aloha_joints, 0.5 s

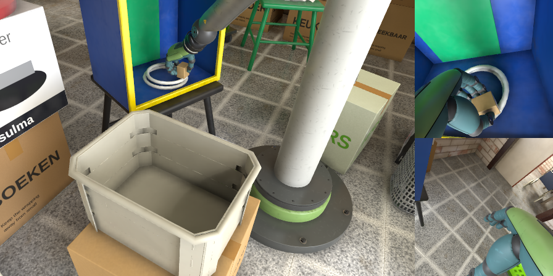R joints -29 31 35 113 51 -65 -16, 343 -498 827, 0 0 -100, 100 0 0, 96, tips 15 -12 123, 21 106 124, 4 106 125, -13 107 122, -28 104 102. L joints 27 -6 -66 20 27 -3 37, 470 -46 499, -9 -30 -95, -97 24 2, 25, tips 16 -29 123, 21 -68 125, 4 -69 125, -13 -66 122, -28 -66 109. Camera 244 903 1024, 9 -75 -65, -98 -19 8
[0.476, -0.106, -1.157, 0.346, 0.474, -0.046, 0.649, 0.26, 0.016, -0.029, 0.123, 0.021, -0.068, 0.125, 0.004, -0.069, 0.125, -0.013, -0.066, 0.122, -0.028, -0.066, 0.109, -0.498, 0.550, 0.619, 1.980, 0.891, -1.133, -0.275, 1.00, 0.015, -0.012, 0.123, 0.021, 0.106, 0.124, 0.004, 0.106, 0.125, -0.013, 0.107, 0.122, -0.028, 0.104, 0.102]

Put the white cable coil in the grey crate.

[0.272, 0.175, -0.877, 1.007, 0.344, -0.389, 0.558, 0.10, 0.018, -0.047, 0.118, 0.020, -0.056, 0.122, 0.004, -0.063, 0.123, -0.013, -0.065, 0.122, -0.028, -0.066, 0.109, -0.498, 0.549, 0.619, 1.980, 0.892, -1.133, -0.276, 1.00, 0.015, -0.012, 0.123, 0.021, 0.106, 0.124, 0.004, 0.106, 0.125, -0.013, 0.107, 0.122, -0.028, 0.104, 0.102]
